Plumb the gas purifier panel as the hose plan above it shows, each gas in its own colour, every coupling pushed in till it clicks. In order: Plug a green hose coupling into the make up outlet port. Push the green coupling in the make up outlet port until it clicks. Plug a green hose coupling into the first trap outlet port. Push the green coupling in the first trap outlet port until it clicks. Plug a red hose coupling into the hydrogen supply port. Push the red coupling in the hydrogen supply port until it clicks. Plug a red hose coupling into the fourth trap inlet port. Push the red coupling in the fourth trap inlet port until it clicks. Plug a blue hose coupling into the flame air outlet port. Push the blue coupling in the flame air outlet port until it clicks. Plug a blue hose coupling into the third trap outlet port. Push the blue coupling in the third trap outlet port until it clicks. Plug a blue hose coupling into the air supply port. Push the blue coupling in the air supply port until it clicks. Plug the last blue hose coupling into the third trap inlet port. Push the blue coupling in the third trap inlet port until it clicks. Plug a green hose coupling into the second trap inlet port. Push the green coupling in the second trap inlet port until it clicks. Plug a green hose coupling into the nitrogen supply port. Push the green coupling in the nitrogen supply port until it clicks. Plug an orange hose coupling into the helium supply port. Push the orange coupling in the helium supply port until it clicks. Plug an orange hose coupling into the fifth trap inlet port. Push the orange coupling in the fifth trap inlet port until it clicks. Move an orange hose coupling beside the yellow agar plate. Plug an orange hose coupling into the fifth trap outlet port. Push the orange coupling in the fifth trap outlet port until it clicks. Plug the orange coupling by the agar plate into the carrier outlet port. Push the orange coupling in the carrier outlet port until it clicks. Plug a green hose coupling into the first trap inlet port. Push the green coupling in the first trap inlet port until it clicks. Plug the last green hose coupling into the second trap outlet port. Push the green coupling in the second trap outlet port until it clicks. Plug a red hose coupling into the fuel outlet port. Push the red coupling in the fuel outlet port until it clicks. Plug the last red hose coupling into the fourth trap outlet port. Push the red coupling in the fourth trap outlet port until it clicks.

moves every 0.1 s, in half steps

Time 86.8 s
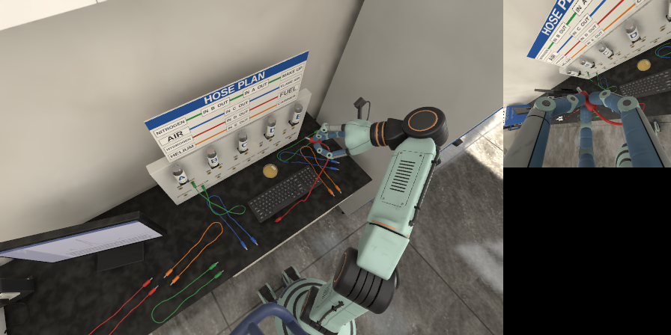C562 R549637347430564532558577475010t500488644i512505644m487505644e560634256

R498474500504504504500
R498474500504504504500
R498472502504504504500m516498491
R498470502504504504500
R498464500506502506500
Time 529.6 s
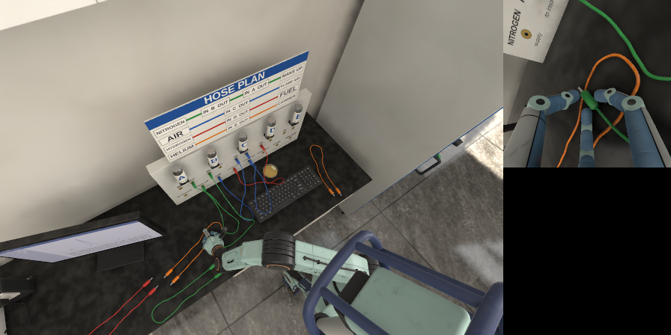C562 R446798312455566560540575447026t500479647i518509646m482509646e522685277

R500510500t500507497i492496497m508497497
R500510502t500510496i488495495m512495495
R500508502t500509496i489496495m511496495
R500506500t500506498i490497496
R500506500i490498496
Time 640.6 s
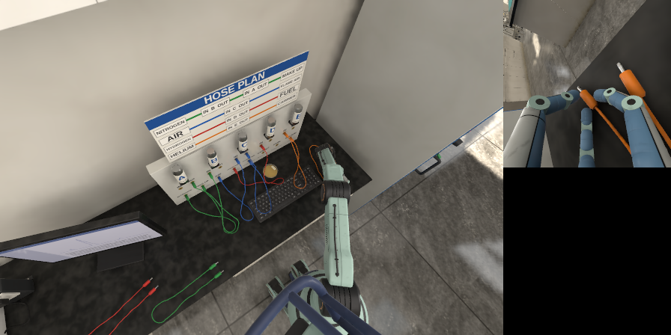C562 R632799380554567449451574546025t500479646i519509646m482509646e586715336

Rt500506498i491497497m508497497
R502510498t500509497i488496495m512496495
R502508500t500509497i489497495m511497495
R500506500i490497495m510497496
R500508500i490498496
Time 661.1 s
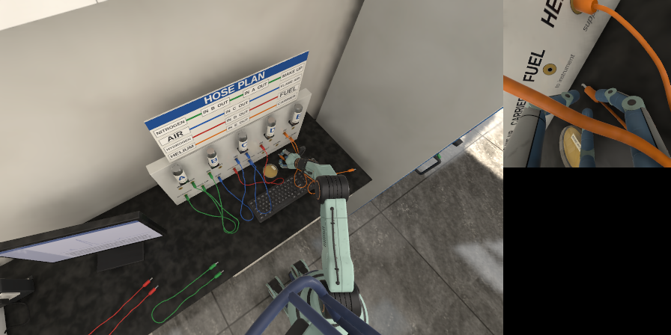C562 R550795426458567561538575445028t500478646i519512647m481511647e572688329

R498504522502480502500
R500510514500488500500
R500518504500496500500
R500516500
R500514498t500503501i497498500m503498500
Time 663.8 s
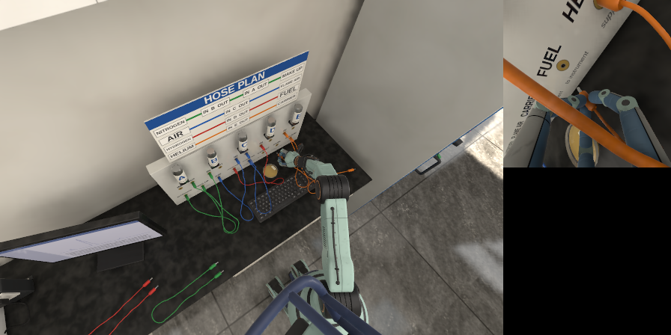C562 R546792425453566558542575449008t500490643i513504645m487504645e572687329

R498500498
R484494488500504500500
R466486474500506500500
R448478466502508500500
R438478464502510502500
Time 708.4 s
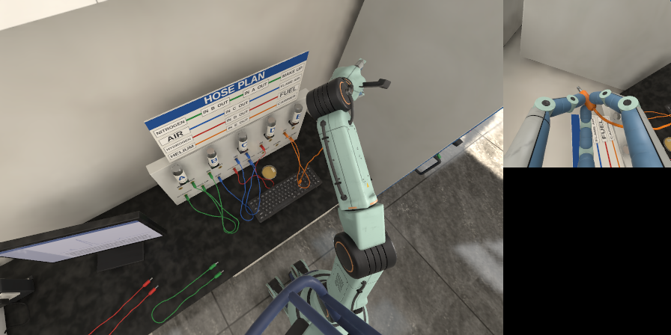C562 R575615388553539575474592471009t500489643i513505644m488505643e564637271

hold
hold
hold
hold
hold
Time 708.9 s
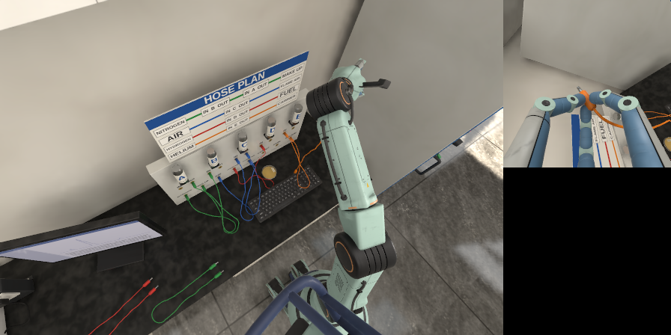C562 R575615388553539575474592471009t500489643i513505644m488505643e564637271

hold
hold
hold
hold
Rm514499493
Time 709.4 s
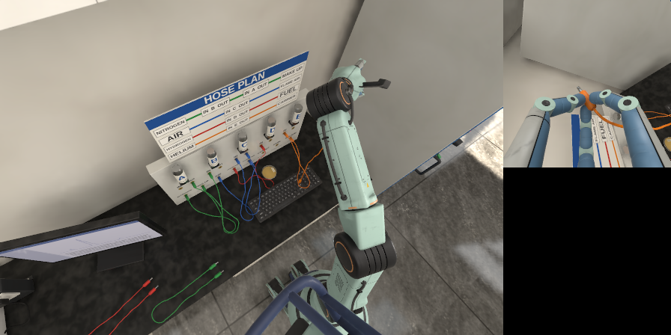C562 R575615388553539575474592471009t500489643i513505644m488505643e564637271

hold
hold
hold
hold
Rt500500499
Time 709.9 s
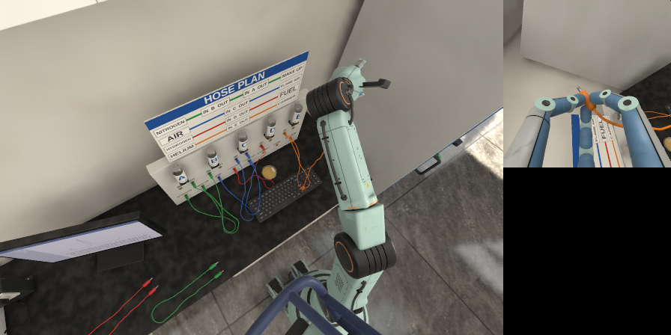C562 R575615388553539575474592471010t500489643i513505644m488505643e564637271

hold
Ri486498493
Rt500503499i489496495m511496495
hold
Rt500503499
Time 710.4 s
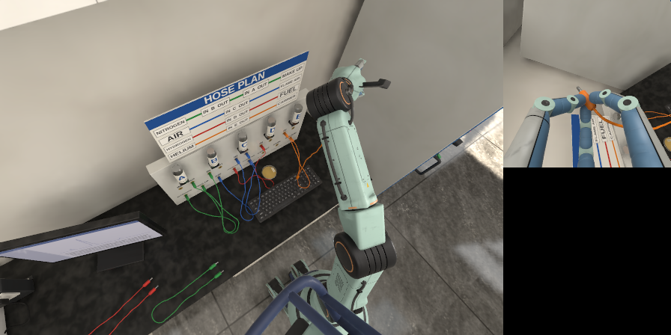C562 R575615388553539575474592471009t500489642i513504644m487504644e564637271

hold
Ri488497494
hold
Rm512498494
hold
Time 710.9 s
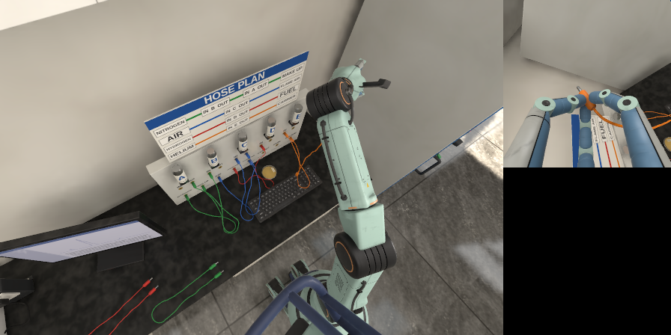C562 R575615388553539575474592471009t500490642i513504644m487504644e564637271

hold
hold
Ri488498494
hold
hold
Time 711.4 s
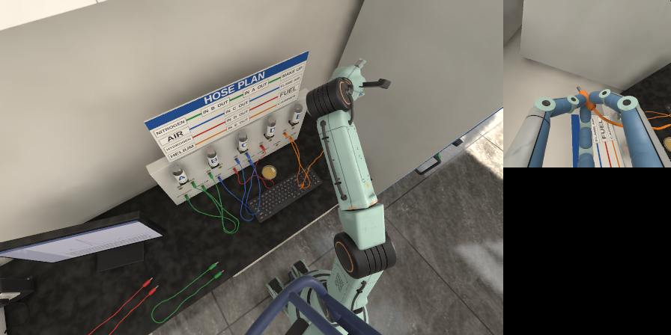C562 R575615388553539575474592471009t500490642i513504644m488504644e564637271

Rt500501499
hold
Ri487498494
hold
hold
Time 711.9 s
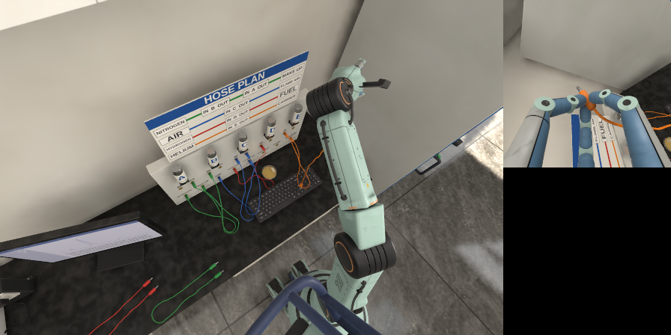C562 R575615388553539575474592471009t500490642i513504644m487504644e564637271

hold
Rm512499494
hold
hold
hold
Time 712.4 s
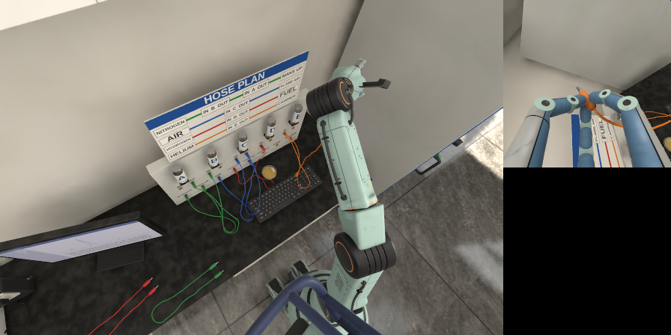C562 R575615388553539575474592471009t500490642i513504644m487504644e564637271

hold
Ri487499494m513498494
hold
Rm513499494
hold
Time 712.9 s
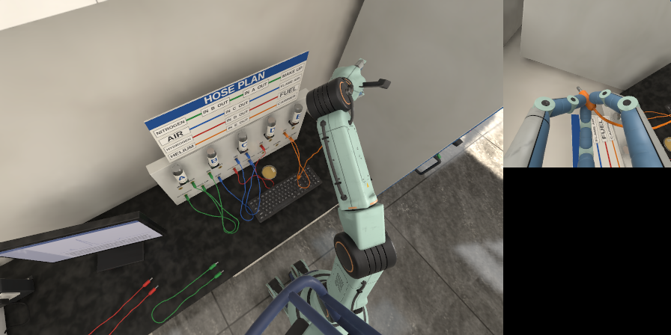C562 R575615388553539575474592471009t500490642i513505644m487504644e564637271

hold
hold
Ri486498493
hold
hold
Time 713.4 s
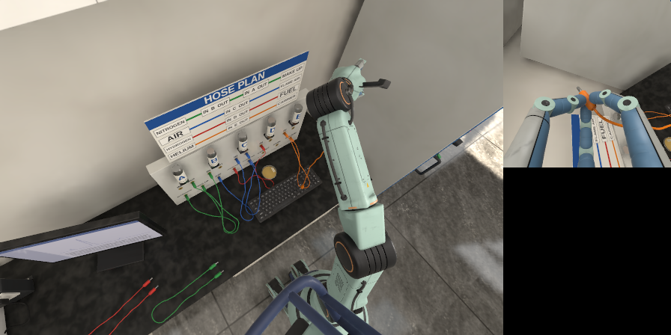C562 R575615388553539575474592471009t500490642i513505644m488505644e564637271

Ri486499493
hold
Rt500500501
hold
hold
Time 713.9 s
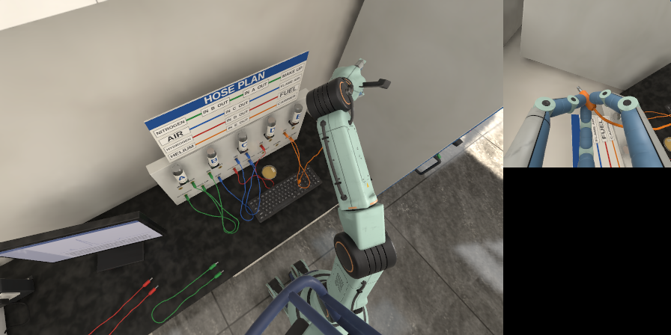C562 R575615388553539575474592471009t500490643i513505644m487505644e564637271

hold
Rt500500499
hold
R496500502
R490500508502496498500
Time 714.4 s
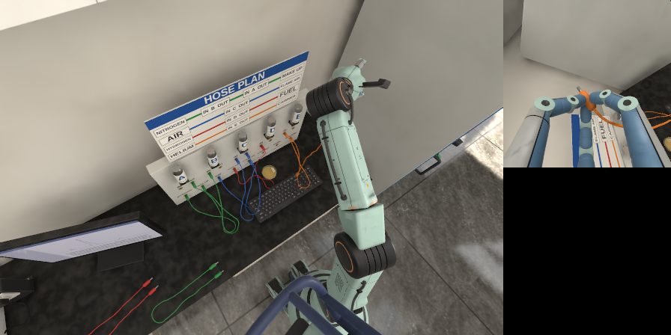C562 R575615388553539575474592471009t500490642i513505644m487505644e564637271

R482502514502494498500t500500501m514499494
R474504518502492496500
R468506522504490496500i486498493
R466506522504488496500m514499493
R468504522504488496500
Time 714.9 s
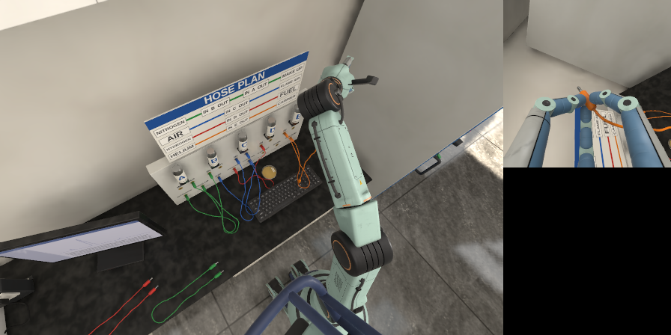C562 R568616393549535580478594472009t500490643i513505644m487505644e563637272

R468504522504490496500
R468506524504490498500
R468506524504488498500
R470506522504488498500
R470506524504490498500
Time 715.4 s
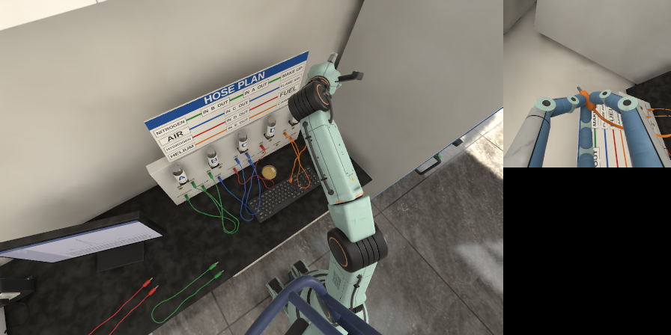C562 R559618400541531586484595474009t500490643i513505644m488505644e562638275

R470510526504490498500
R472514528504490498500
R478518526504492498500
R486522526502492498500
R498536534500492498500
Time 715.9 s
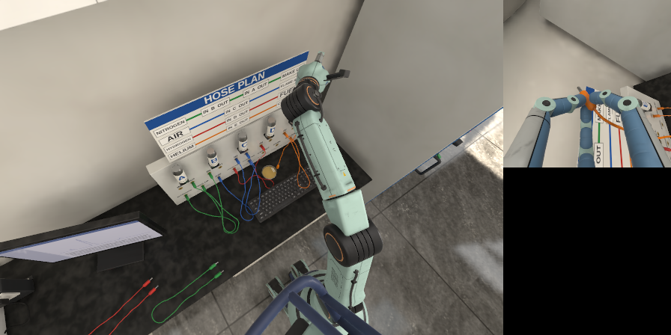C562 R552621407535527590488596475009t500490643i513505644m488505644e560640278

R516556548500492496500
R534572556500492496500
R550576558500490496500i485499493
R560576552500488498500
R562580544500484498500m514498493
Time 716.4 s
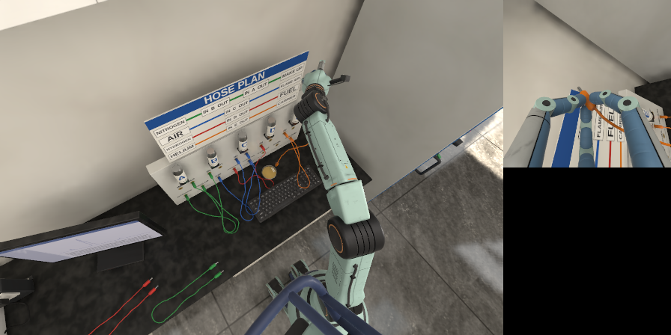C562 R562640422527526593494596474009t500490643i512505644m487505644e564641281

R562586534502480498500
R560592526504476496500
R554598516502472498500
R548600508502468498500
R542600502500466500500
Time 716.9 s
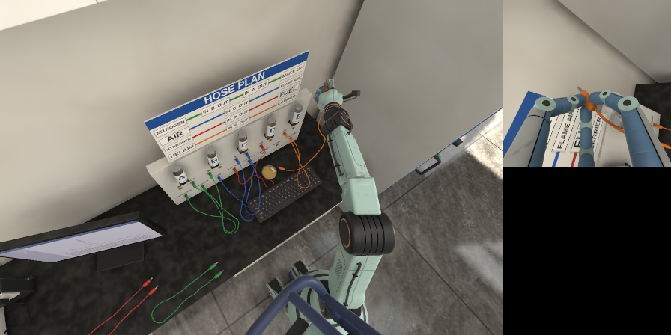C562 R576665429505523597503597476009t500490643i512505644m487505644e570640282

R534606496494466502500
R526614492488468502500
R520610492484470500500
R514606492482472498500
R510608494480476498500
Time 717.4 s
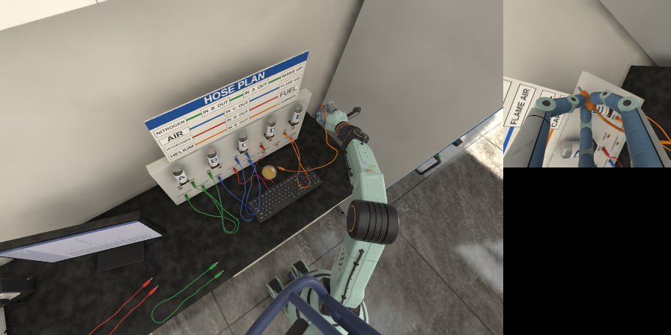C562 R583695427478534591510594468009t500490643i512505644m487505644e577644290

R504608496480480498500m515499493
R500608500480482496500t500499500
R494610504480484496500t500502498i489496494m511496494
R490608510480486496500
R484604516480486496500
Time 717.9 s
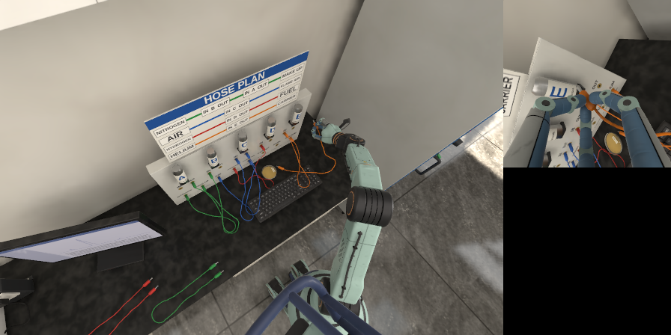C562 R582725427465551579519586453008t500490642i513505644m487504644e583654304

R480604524480486498500
R476600532480488502500t500501500
R474596540480488506500
R470586546482486510500
R470568548486488512500m512498495
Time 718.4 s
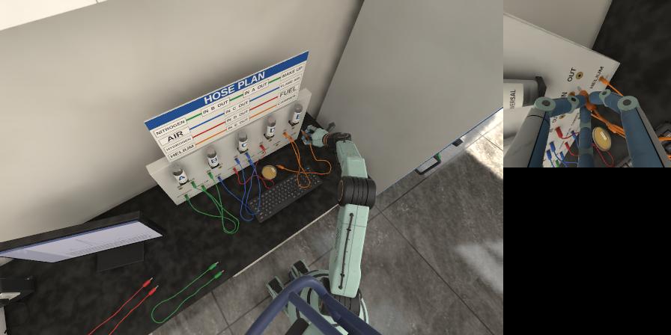C562 R574752437454563563524577441008t500490642i513504644m487504643e586675322

R474550542490490510500
R482530528494494506500
R490516516498498504500
R494508508i488498494
R498502504500500502500
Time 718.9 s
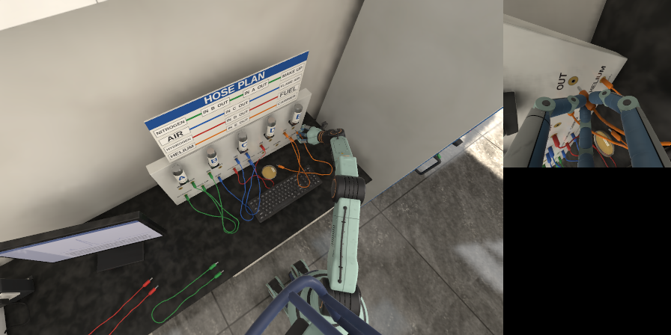C562 R570761443447564556523575437008t500490642i513504644m487504644e587689329

R500500502
hold
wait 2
Rm512499494
hold
hold
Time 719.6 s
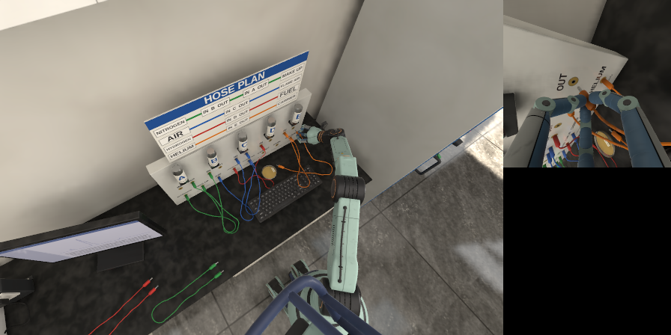C562 R570761444447563556523575437008t500490642i513504644m487504644e587690329

hold
R494502508504498502500t500502499i486497493m514497493
R490502514506498504500t500503498i484497492m515497492
R490502514m516496492
R494500510502500502500t500503498
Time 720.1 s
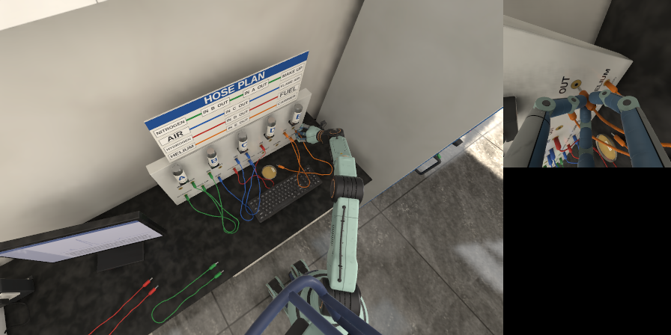C562 R568761446445561557522577439008t500491641i513504644m488504644e587692330

R496500508502500500500
R496500506t500502499i484497491
R496500504m516497491
R498500504i483497491
hold
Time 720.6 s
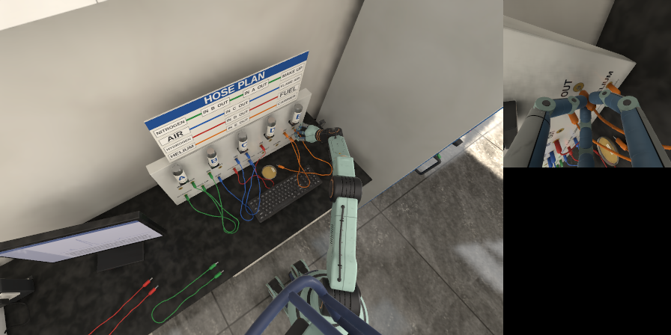C562 R567761447445560558522577440007t500491641i513504643m488504644e587694331

hold
hold
R498500502
R496500504
R496500506t500501500m517498491
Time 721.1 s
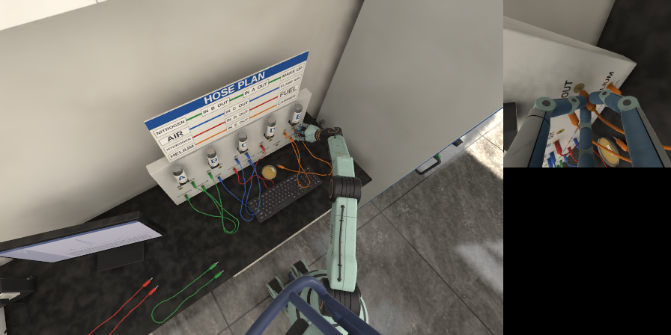C562 R567761448445560558522577440007t500492641i513505643m488504643e587694331

R494502510
R492504512
R490502512m517496491
Ri482496491
hold
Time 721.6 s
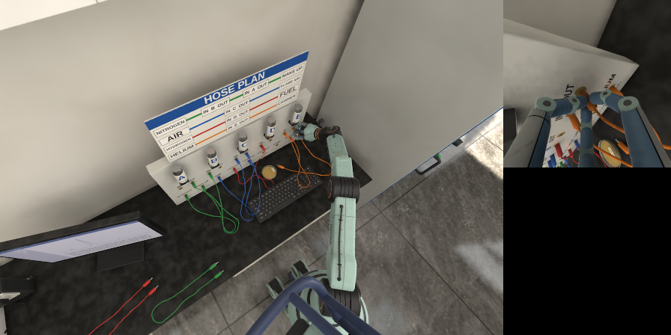C562 R566761450445561558522577440007t500492641i513505644m488505643e586697332

hold
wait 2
Rt500499501
R496502504i490498496m509498496
R498502500t500501500i499500500m501500500
R500502496t500499500i501501500m499501500
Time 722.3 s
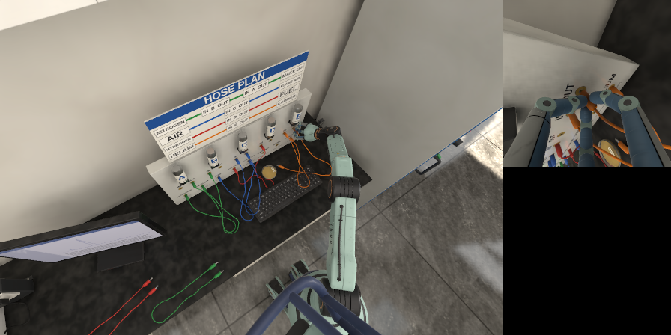C562 R566761449445560558522577440008t500492642i513506644m487506644e586697332

R502502496
R508500488
R518494472
R520492470
Rt500497502i500501501m500501501
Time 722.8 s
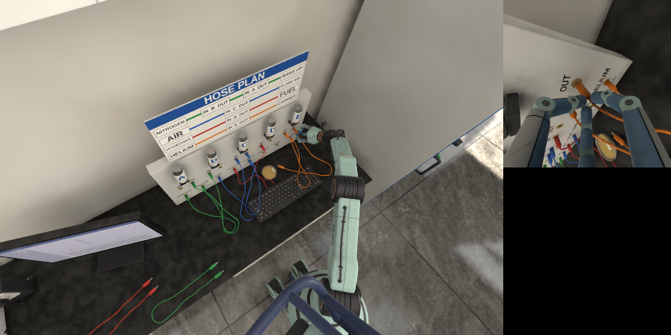C562 R569760444445560558522577440010t500491641i514507644m487507644e587690330

Rt500493503i502502502m498502502
Rt500492504i502502502m497503502
Rt500498504i498500502m501500502
Rt500500502
Rt500503501i496499501
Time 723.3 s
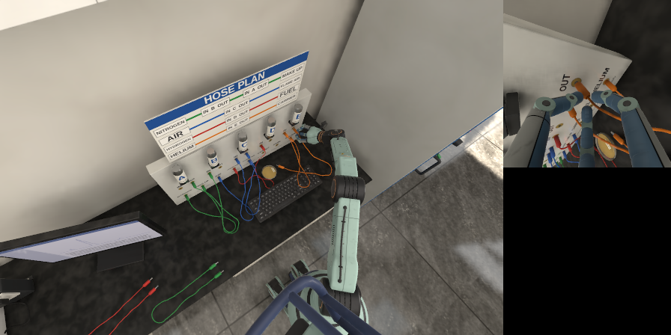C562 R569760444445560558522577440015t500485647i514508647m486508647e587690330

Rt500505500i495498500m504498500
Ri495497500m504498500
Rt500505500i495497500m504498500
Rt500505500i495497500m504498500
Rt500505500i495497499m505497500
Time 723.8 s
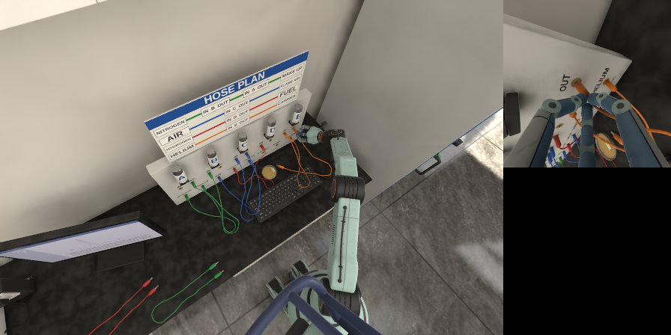C562 R569760444445560558522577440002t500492647i508505647m491505647e587690330

Rt500505500i494496499
Rt500505500i494496499m505497500
R500500500t500506499i493496499m506496499
Rt500507499i493495498m507496499
R496498506t500504498i495496497m505497498
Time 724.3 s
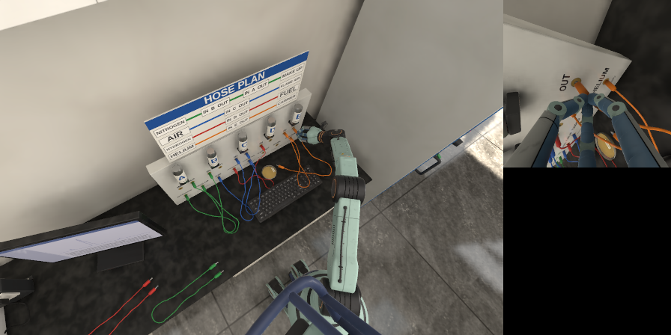C562 R569760444445560558522577440000t500494649i506505650m492505649e587690329

R492496512t500509495i488492493m511493493
R490494518t500515491i481487487m518488487
R488496520t500520488i476484482m523486483
R484494522t500514492i481486487m518488488
R482496524t500509496i487489492m512490493
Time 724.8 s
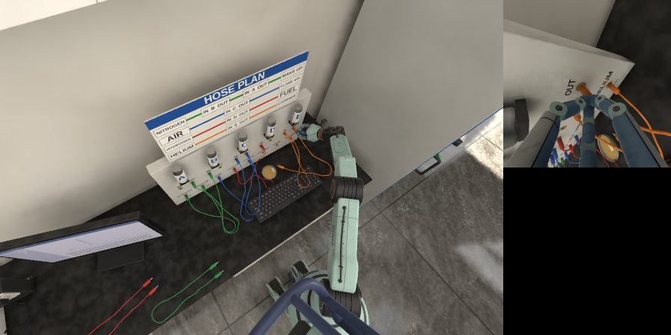C562 R568758447445561557522577440000t500497647i505507649m494507649e587693331

R482500524t500508496i488489492m511490493
R484502520
R484504520
hold
R484506518t500504498i490488494m509488495
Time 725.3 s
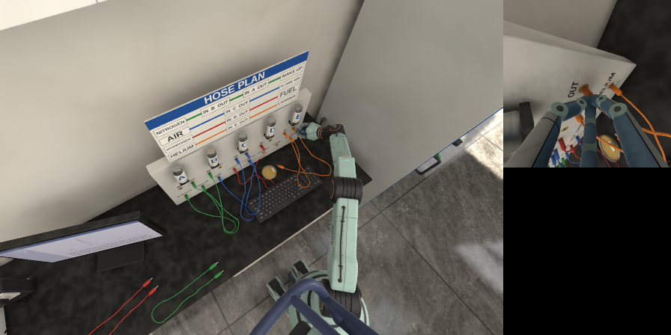C562 R568757448445562557523576439000t500499647i506509650m494510649e587695331

hold
Rm508488494
hold
Ri489490493m508487494
hold
Rm509486495
hold
Rt500503498
hold
Ri489491493
hold
hold
Ri490492494
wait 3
Rt500503498
hold
hold
Rt500503498
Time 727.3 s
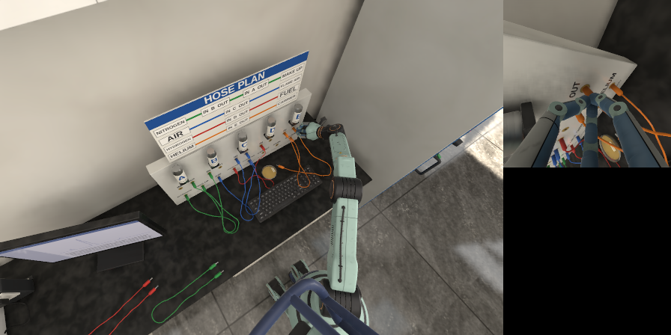C562 R568757448445562557523576439001t500498646i508507650m495513649e587695331

hold
hold
hold
hold
Rt500503498
hold
Ri490493494
hold
hold
hold
hold
hold
hold
hold
hold
hold
Rt500502498
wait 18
Ri491494495
hold
hold
hold
hold
hold
hold
hold
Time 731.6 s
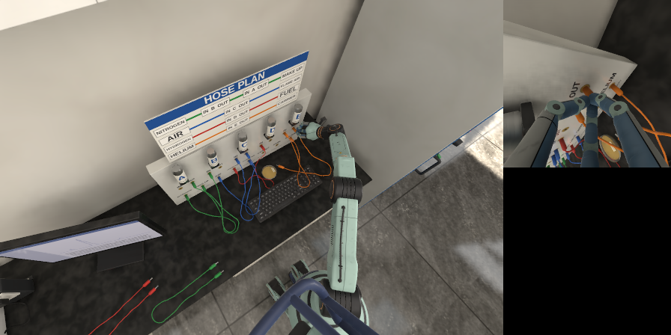C562 R568757448445562557523576439002t500497645i507507650m495513649e587695331

hold
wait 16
R496506504t500502499i492494495m509490495
R506502492t500494500i499499497m502494496
R516496482t500484500i510505498m492501497
R520486474t500480500i514509498m486504498
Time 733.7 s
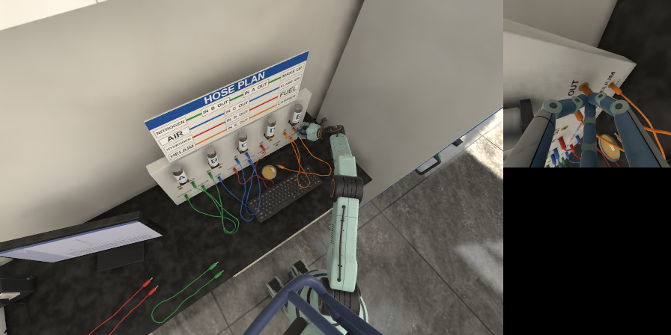C562 R569757447445561557522577440004t500491646i509505648m495508647e587691330

R520478472m487504500
R516474476t500493500i508505500m491501500
R512470480i503502500
R510468482i500499500m498499500
R506480488t500501501i499499500
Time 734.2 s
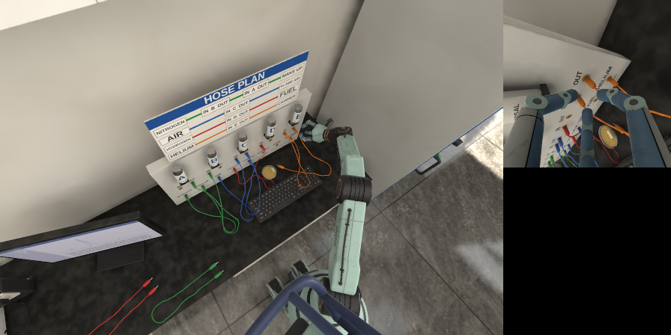C562 R573749440445560558522577440031t500476646i521513647m482511646e588681325

R502494496
hold
Rt500501500
R502496498t500501500i499499500
R508484480
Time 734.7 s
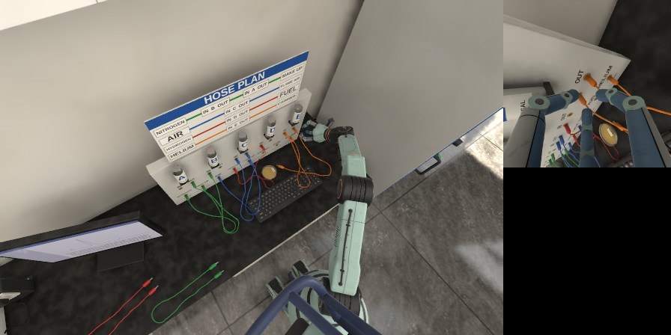C562 R574748440445560558522577440029t500477647i520512647m481511646e589680324

R512478458
R502498434500494498500
R486528418500486494500
R472556422502478490500
R464576434504470488500
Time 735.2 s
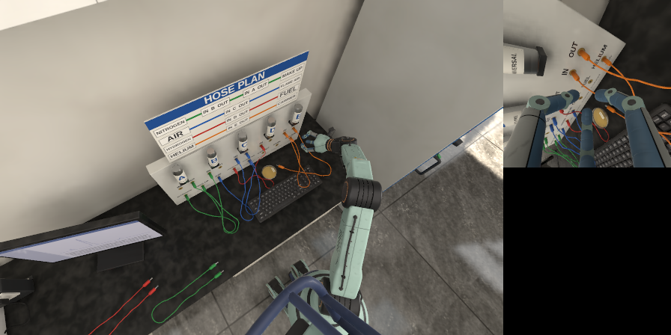C562 R572752422443562554530577444028t500478647i519511647m481511646e587669317

R460586448506468486500
R460592456506468486500
R462596466504470486500
R464598474504472488500
R470588484504478492500
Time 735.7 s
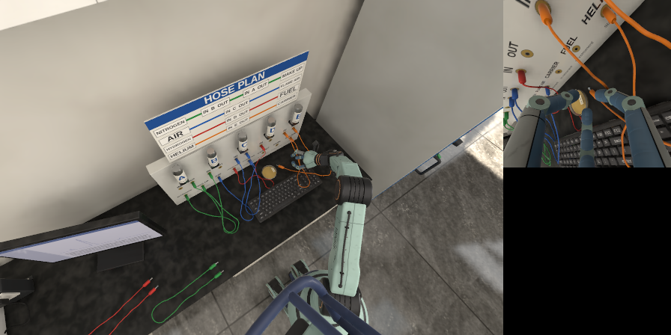C562 R561778411438567540554574460028t500478647i519511647m481511646e585677323

R478576492504484494500
R486554498502490496500
R492534500
R496518502
R498508502
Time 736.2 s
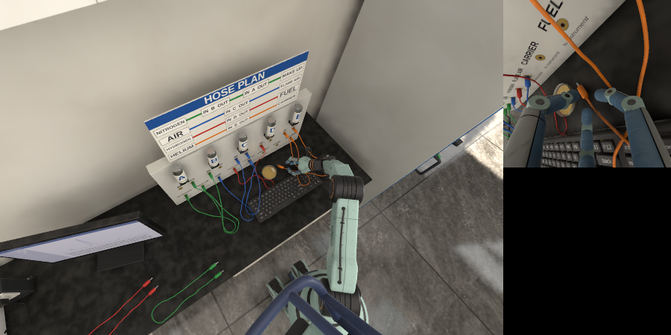C562 R558791410436568536559573466028t500478647i519511647m481511646e584686328

Ri500501499
hold
hold
Ri500501500
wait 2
R480508502
R458516504i499502501
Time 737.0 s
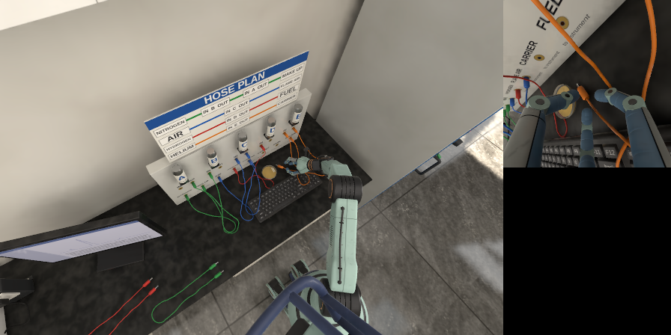C562 R556792410437568536559573466028t500478647i519511646m481511646e583687329

R450520504502502500500
R456518504
R474518502
R490520500
R500520500i500499500
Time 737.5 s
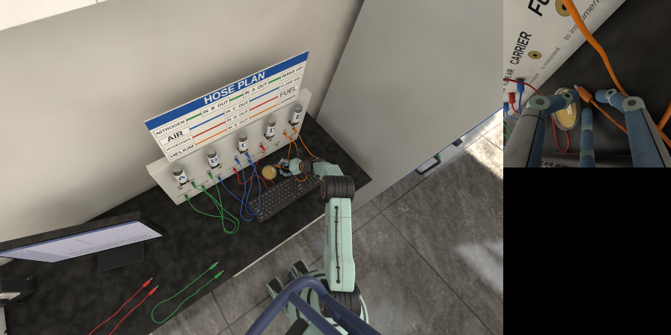C562 R547797411437568537559573466028t500478647i519512647m481511646e578690330

R502516500t500501500i500498500
R500510500t500504498i496497498m505498498
R498510500t500507497i491496496m509497496
Rt500510496i488495494m513495494
R500506502i490496496
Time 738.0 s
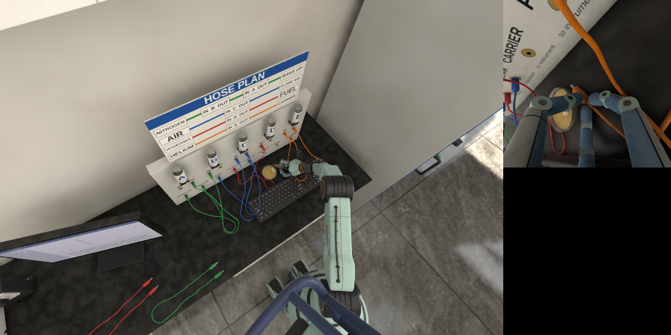C562 R547800411437568537559573466007t500486643i509505642m491505642e578692331

R500504502t500506498i493497497m507497497
R500504500t500501501i499500501m501500501
R500506500t500499501i502502502m499502502
R500508500i501501502m499501502
R500508500t500501500i500501501m500501501
R500506500
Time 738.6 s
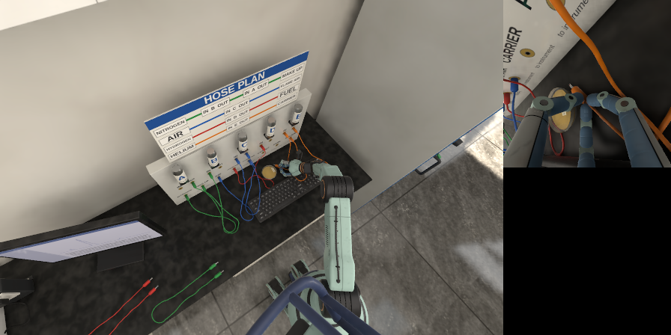C562 R547800411437568537559574466006t500485644i509503642m491503642e578693331

R498500500m500502501
R498492500
R498490500t500502500m501501501
Rt500502500i498500500m501500500
Rt500502499i497499499m503499499
